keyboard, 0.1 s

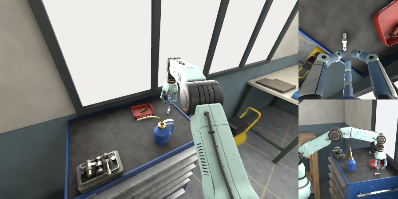R 125 497 673, -1 100 2, -67 -2 74, 16, tips 0 -16 147, 14 8 147, -14 8 146. Base. Camera 566, 0 58 81, 100 0 0

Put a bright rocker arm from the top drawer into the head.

> d1 f5 x1
